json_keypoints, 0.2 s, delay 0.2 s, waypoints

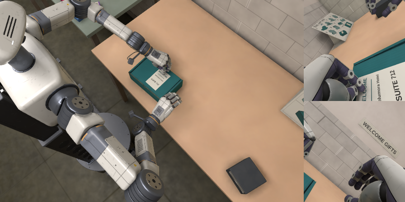R 431 -328 951, 79 3 -61, 60 15 79, 17, tips 15 31 124, 21 63 125, 4 63 126, -13 63 121, -28 65 110. L 525 -164 890, 12 -30 -95, -34 89 -32, 0, tips 15 -52 118, 25 -45 124, 3 -49 124, -13 -51 122, -27 -53 109. Camera 140 -618 1933, 20 33 -92, 75 -66 -7
{"right": {"points": [336.0, -331.6, 1023.7, 420.0, -331.0, 936.0, 442.4, -325.3, 965.6], "thumb": [15.0, 30.6, 124.1], "index": [20.6, 62.8, 125.0], "middle": [4.4, 63.3, 125.7], "ring": [-12.8, 63.2, 121.3], "little": [-27.5, 65.4, 109.6]}, "left": {"points": [510.9, -128.7, 1003.5, 521.4, -155.4, 886.6, 528.2, -173.2, 893.0], "thumb": [14.8, -52.0, 118.4], "index": [25.2, -45.3, 123.8], "middle": [3.2, -48.7, 123.8], "ring": [-12.7, -50.9, 121.8], "little": [-27.5, -53.1, 109.3]}}

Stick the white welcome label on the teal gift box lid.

{"right": {"points": [337.9, -339.5, 1024.5, 422.0, -338.8, 936.9, 444.4, -333.1, 966.5], "thumb": [14.8, 30.5, 124.0], "index": [20.6, 62.9, 125.0], "middle": [4.4, 63.2, 125.7], "ring": [-12.9, 63.3, 121.3], "little": [-27.6, 65.5, 109.6]}, "left": {"points": [511.9, -129.3, 1000.0, 522.0, -155.0, 882.8, 529.1, -172.7, 889.0], "thumb": [12.1, -40.6, 120.6], "index": [23.2, -50.3, 125.8], "middle": [3.2, -49.7, 125.8], "ring": [-12.7, -51.0, 121.9], "little": [-27.6, -53.1, 109.3]}}
